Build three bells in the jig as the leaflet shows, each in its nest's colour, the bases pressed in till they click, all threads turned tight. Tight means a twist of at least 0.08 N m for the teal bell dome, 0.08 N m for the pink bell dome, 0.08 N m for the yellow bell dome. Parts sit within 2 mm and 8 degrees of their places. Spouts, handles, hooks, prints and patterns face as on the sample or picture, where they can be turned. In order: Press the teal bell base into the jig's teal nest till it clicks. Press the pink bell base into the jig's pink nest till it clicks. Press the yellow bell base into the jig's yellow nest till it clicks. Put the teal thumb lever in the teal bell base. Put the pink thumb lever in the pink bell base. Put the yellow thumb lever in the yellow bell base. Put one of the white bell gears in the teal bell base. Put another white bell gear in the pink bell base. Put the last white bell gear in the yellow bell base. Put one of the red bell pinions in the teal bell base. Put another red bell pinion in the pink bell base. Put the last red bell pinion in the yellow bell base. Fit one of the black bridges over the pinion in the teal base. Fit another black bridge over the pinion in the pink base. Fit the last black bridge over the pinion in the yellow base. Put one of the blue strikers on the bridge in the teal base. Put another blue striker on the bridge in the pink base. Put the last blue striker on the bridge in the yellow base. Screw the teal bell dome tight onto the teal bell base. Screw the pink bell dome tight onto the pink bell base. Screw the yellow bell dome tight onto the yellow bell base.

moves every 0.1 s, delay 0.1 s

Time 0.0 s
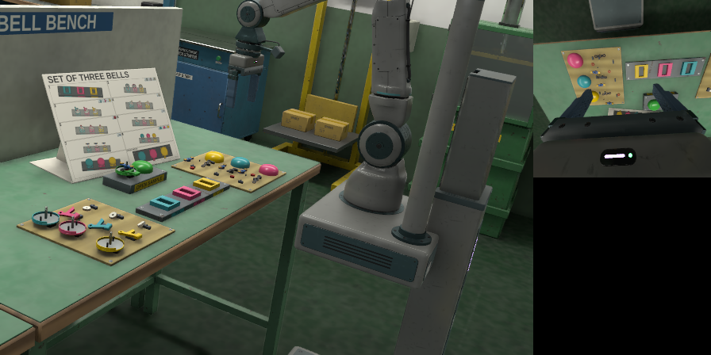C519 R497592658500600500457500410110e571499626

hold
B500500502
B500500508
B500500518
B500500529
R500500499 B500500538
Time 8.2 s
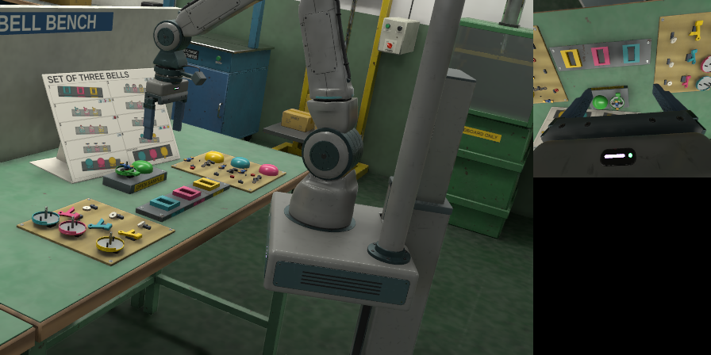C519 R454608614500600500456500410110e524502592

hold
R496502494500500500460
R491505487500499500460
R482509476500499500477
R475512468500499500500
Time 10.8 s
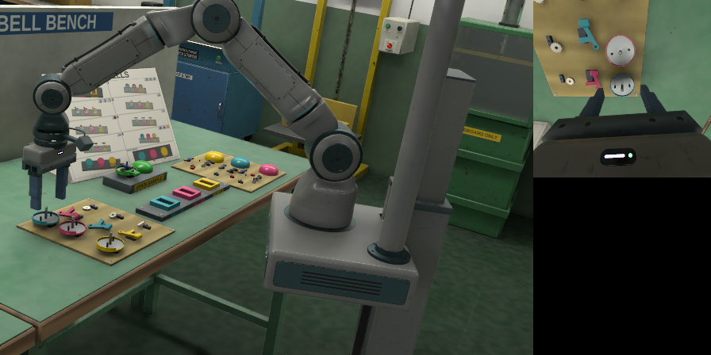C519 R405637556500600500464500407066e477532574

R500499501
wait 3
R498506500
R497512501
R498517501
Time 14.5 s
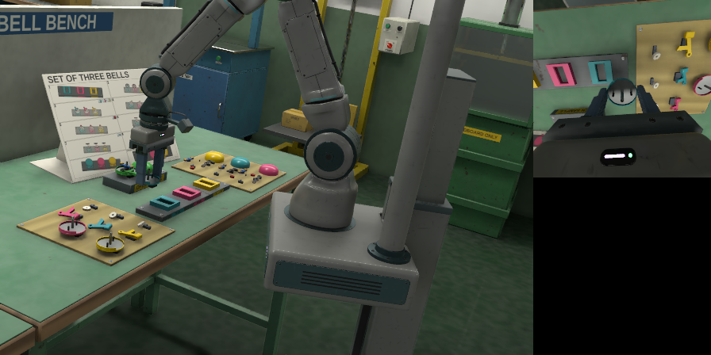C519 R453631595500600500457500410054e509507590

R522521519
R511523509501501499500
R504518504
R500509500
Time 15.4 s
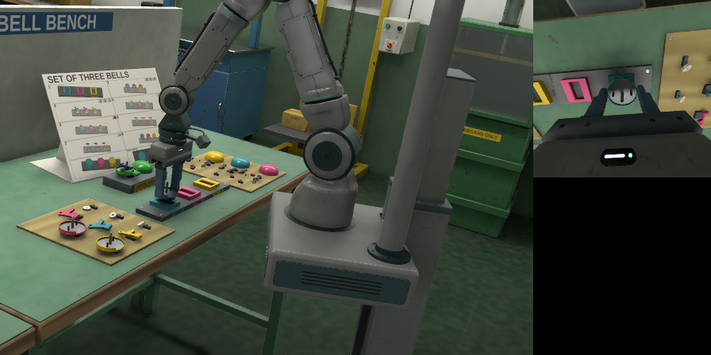C519 R461640601500600500455500411054e508508594

R500507500
R500507500
R500507500
R500507500
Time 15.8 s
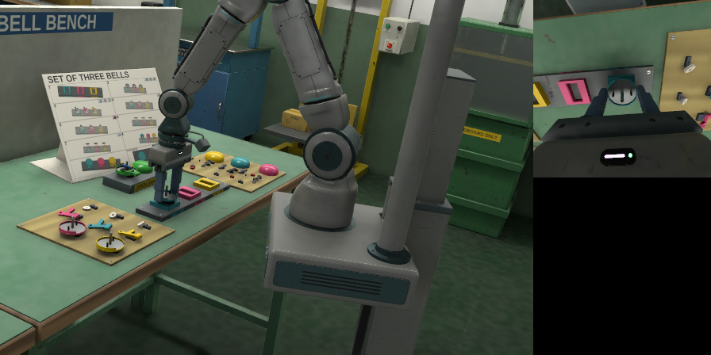C519 R461643601500600500455500411054e506510594

hold
hold
R500500500
hold
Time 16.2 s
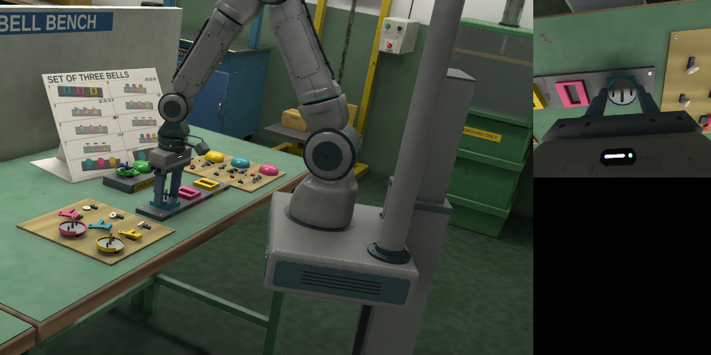C519 R461644601500600500455500411054e505510594

hold
R500505500
R500510500
R500513500
R500515500
R500515500
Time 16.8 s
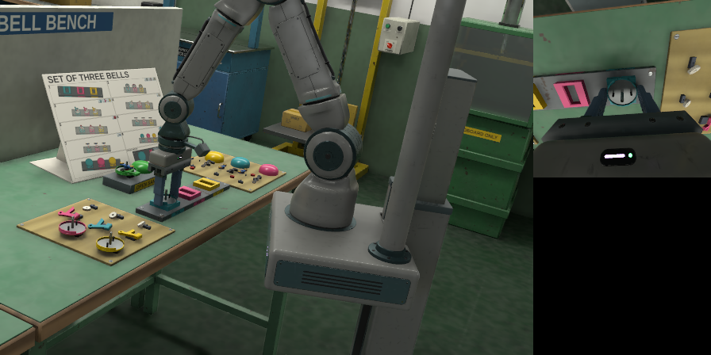C519 R461645601499600501455500411054e504511594

hold
hold
R500506500
R500500500500500500500
R500498500
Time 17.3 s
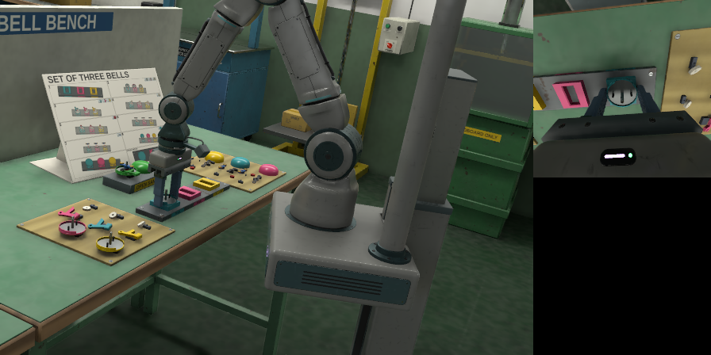C519 R461645601499600501455500411054e504511594

hold
hold
R500499500500500500510
R500500500500500500509
hold
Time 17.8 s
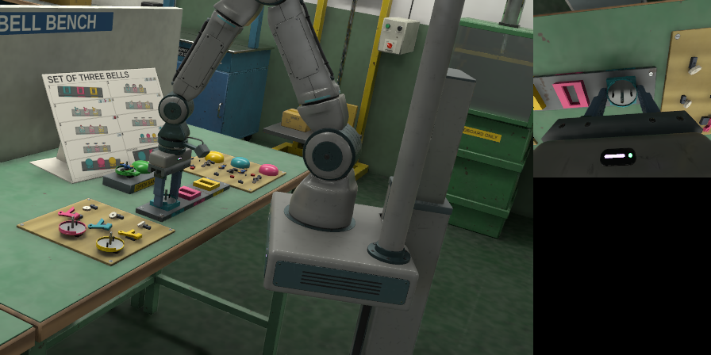C519 R461645601499600501455500410062e504511594

hold
hold
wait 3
R500492500
R500483500
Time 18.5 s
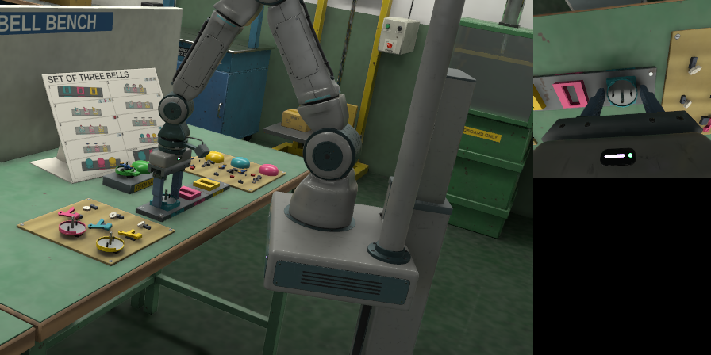C519 R461645601500600501455500410063e504511594

R499473499
R497469496500500500503
R489473485500498500500
R480482472500497500500
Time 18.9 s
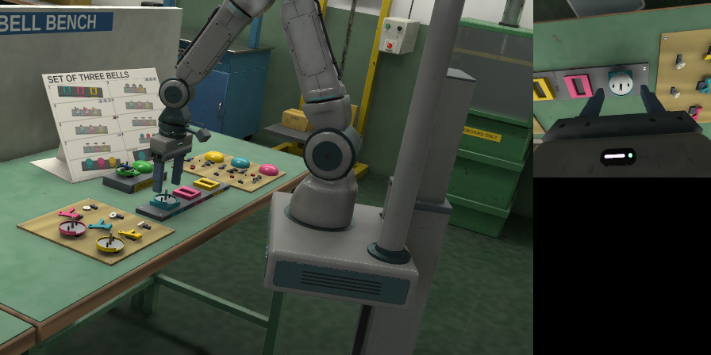C519 R460635600499600501455500410066e512507592

R472492461500496500500
R468497455500495500500
R467500453500495500500
R466501452500495500500
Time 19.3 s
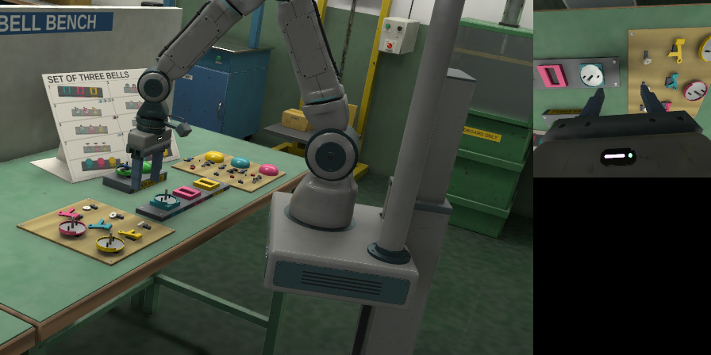C519 R448631585499600501461500408066e509508587

R466501452499495500500
R467500453499495500500e475516487
R467500453499495500500
R467501454500495500500
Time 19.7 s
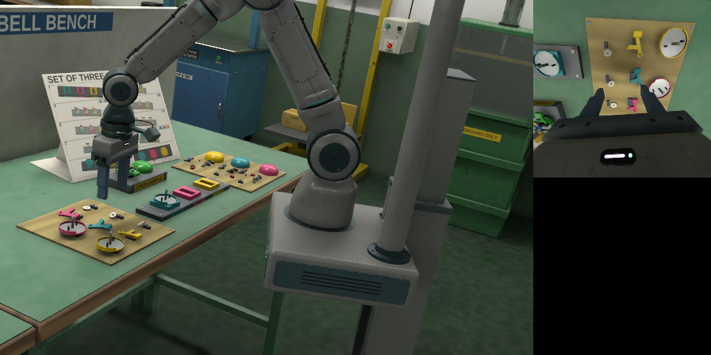C519 R433631567500600500468500405066e498513581

R470505458500495500500
R475510465500495500500
R484513479499496501500
R492513489499497501500
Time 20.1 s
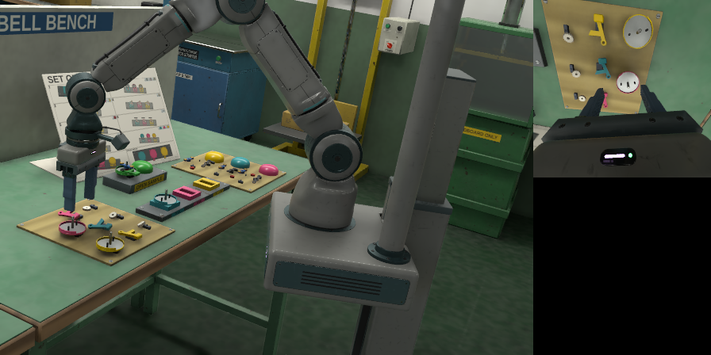C519 R421634551501600500474500403066e488522575

R498508497
R500503499500499500500
hold
hold
hold
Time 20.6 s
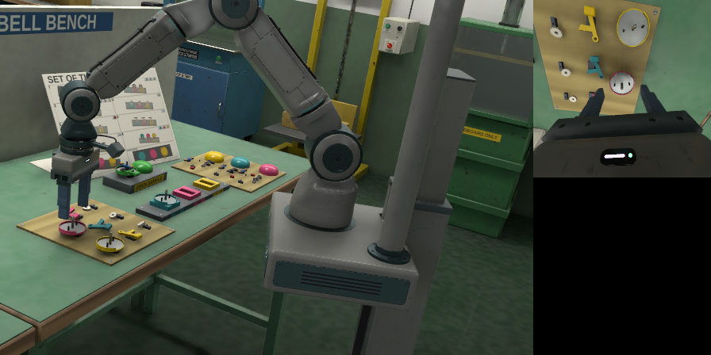C519 R420637550500600500477500403066e485524573

R500506501500501500500
R500512501
R500517500500501500500
R500518500
R500516500
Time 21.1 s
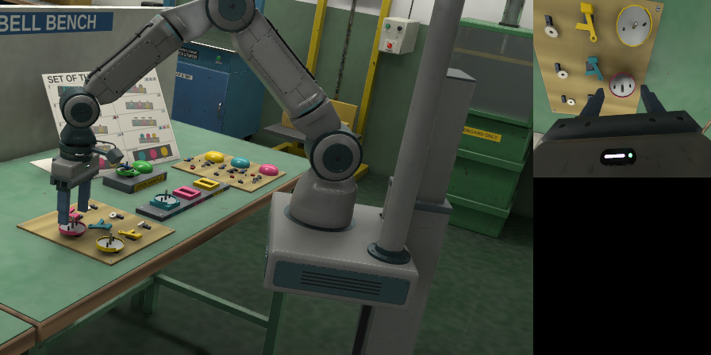C519 R420641550500600500476500403066e483526573

R500514500
R501509500
R501505500
hold
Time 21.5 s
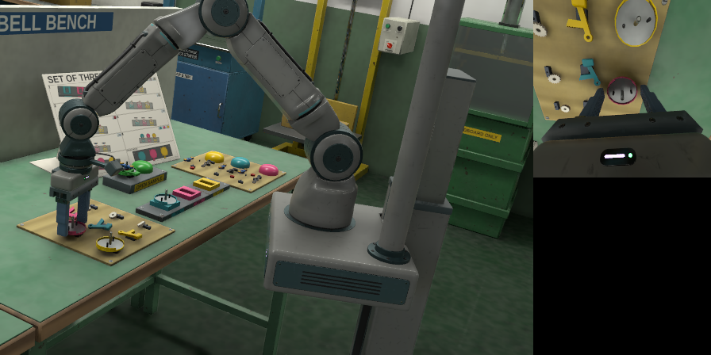C519 R420646550500600500475500403066e481529572

hold
R500500500500500500479
hold
hold
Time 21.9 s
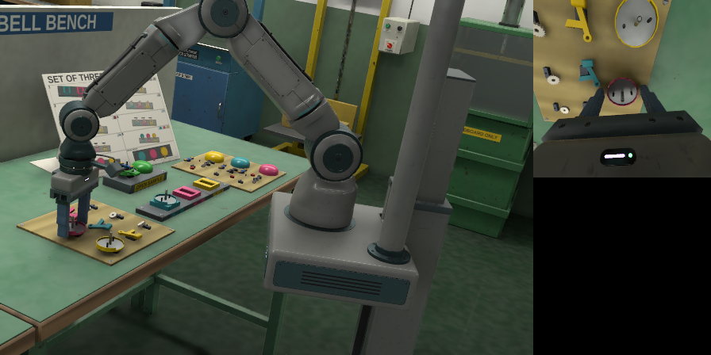C519 R420647550500600500476500403057e480529572

hold
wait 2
R500492500
R500482501
R502471504
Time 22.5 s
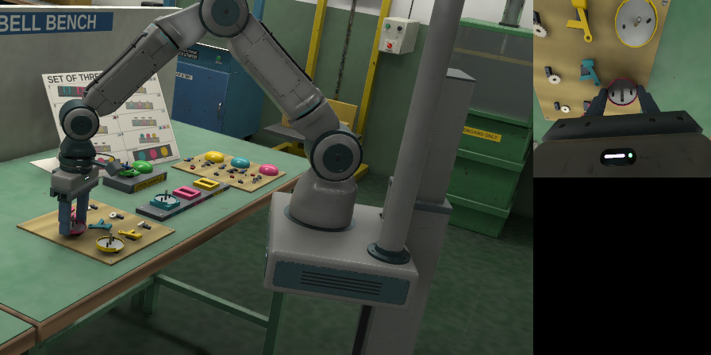C519 R420645550500600500476500403054e481529572

R506465510500501500500
R514469523500502500500
R522477536500503500500
R528488545500504500500
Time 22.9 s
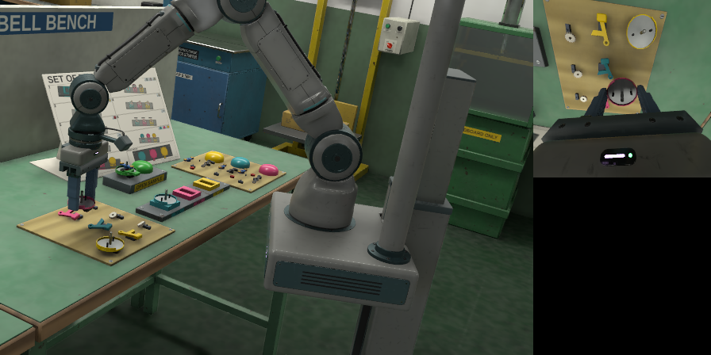C519 R424633556499600500474500403054e488521575

R530495548500504499500
R531499550500504499500
R531500551500504499500
R531499550500504500500
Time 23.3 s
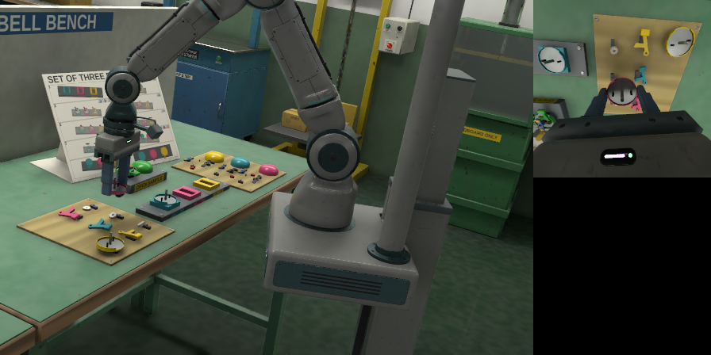C519 R437631575500600500468499405054e499513583

R531500550501504500500
R531500550501504500500
R531500550500504499500
R531499550500504500500
